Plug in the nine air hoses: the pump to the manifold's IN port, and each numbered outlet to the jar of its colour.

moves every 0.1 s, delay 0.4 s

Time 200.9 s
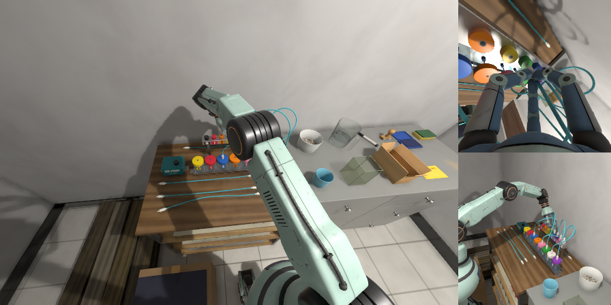C550 R506640406552583519578444530006t500486646i509502643m490502643e513567319 E494550

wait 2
R501506501t500501499
R501510501
R501513500t500501498
R500513500
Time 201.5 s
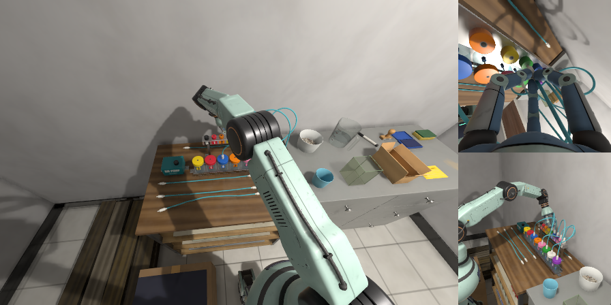C550 R506640406552583519578444530006t500486647i509502643m490502643e513567319 E494550

R499515500t500499501
R499517500t500498502
R500517500t500499501
R499513500
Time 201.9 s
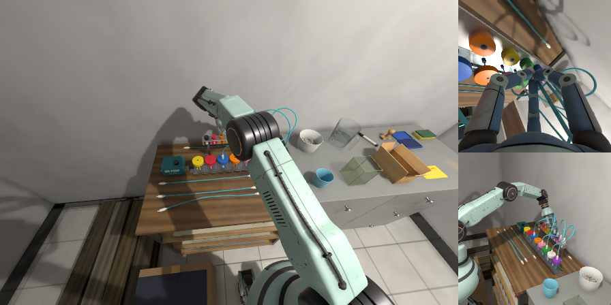C550 R506642407552583520578444529006t500487646i509503643m490504643e512568320 E494550

hold
R499513500
R499512499
R498512499
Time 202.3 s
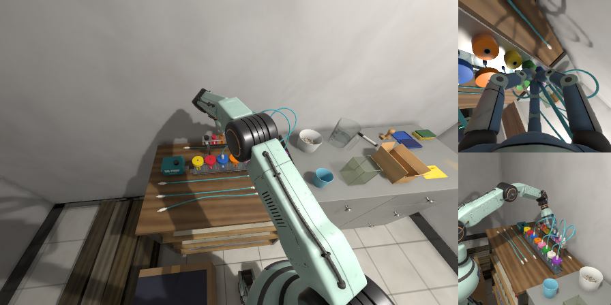C550 R505643407552583520577444529009t500486647i508506643m490506643e512569320 E494550

hold
R499511500
R500507500
R502502501
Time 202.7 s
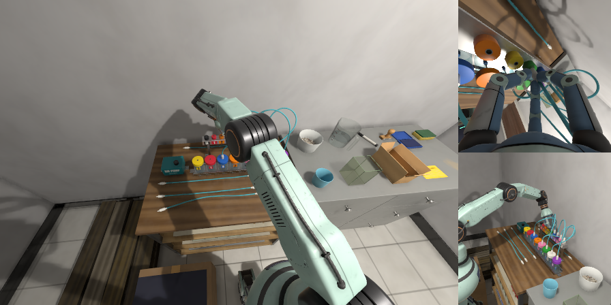C550 R505643406553583520577444529010t500486647i508508643m490508643e511569320 E494550

R503499501
R503497501
R501497500i485496492m516495491
R500498500m516497492
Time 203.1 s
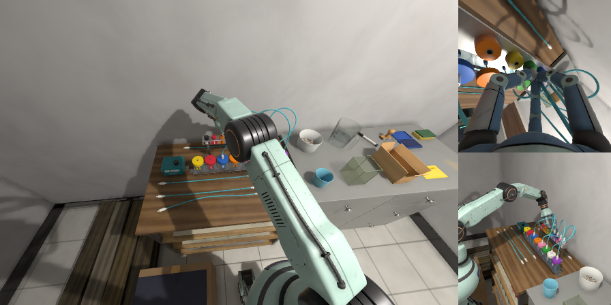C550 R505643406553583520577444529009t500486647i508507643m490507643e512569320 E494550

Rt500501499i485499492
Rt500502499m516498491
Rt500497499i493501497m507501497
Rt500483500i519515504m482515504
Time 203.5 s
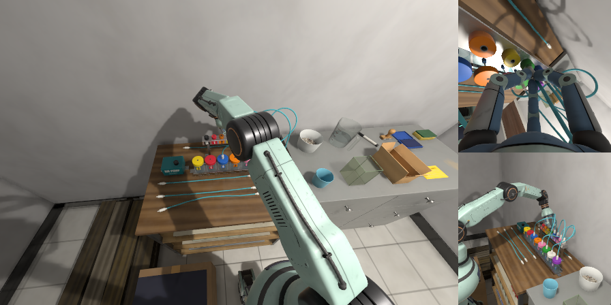C550 R507642406552583519578444530006t500486647i508502643m490502643e513568319 E494550

Rt500470500i534524503m468524503
Ri536523501m467523501
Rt500487500i517509500m484509500
Rt500493501i503500500m497500500
Rt500493501i496497500m503497500
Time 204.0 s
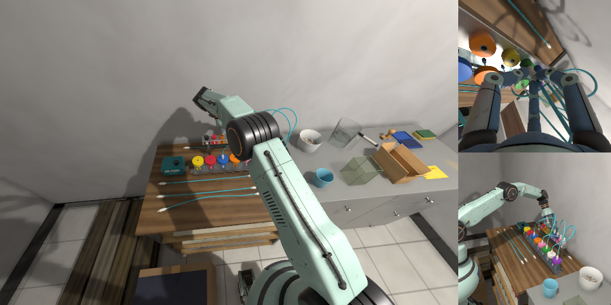C550 R506642406552583519578444530055t500465647i530518647m470519647e513568320 E494550

Rt500492501i497498500
Rt500491501
R497498499t500491501m501499500
R493491497t500490501
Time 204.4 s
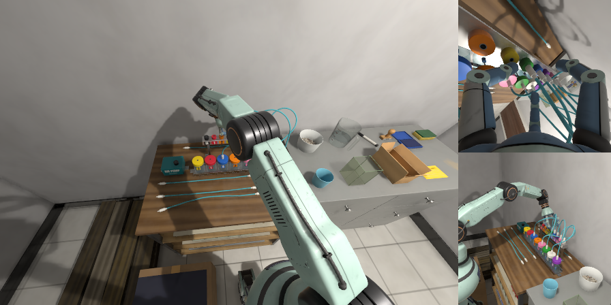C550 R506641406552583519578444530069t500461646i539522646m462523646e513568320 E494550

R486481496501500501500
R480470496503501502500t500501500
R471468496506501503500t500504500
R461471497509501504500t500505500
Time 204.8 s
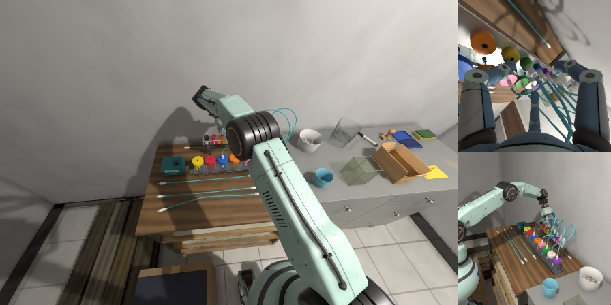C550 R504638406552583519578445530074t500452647i538522646m463522646e512567319 E494550

R452483494510498506500
R446498490511493507500
R444508483510489507500
R445514476508488506500
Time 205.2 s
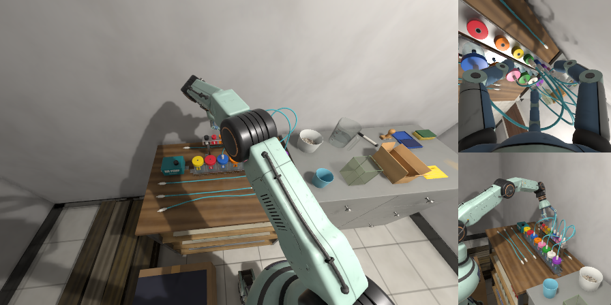C550 R492626404548584526581446524072t500455647i538522646m463522646e508564315 E494550

R446516472508488506500
R446517469507489506500
R447516469507492506500
R446517469507494506500
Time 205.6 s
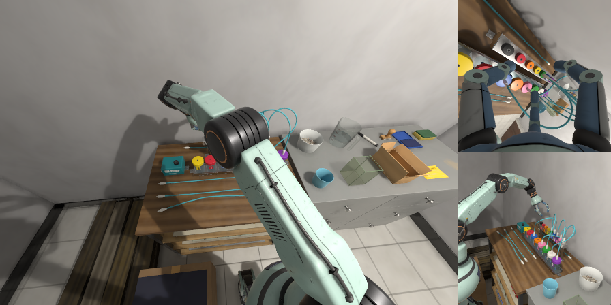C550 R465629396533582546582451529071t500457647i538522646m463522646e501556306 E494550

R445518470508495506500
R446519471509497506500
R447519473509499507500
R446520475510501508500
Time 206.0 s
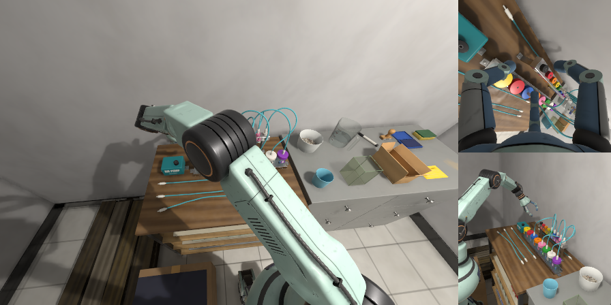C550 R443635384522579557582454533071t500457647i538522646m463522646e492554297 E494550

R449521480511503508500
R453523485511505507500
R466521495510506506500
R481519506509507506500
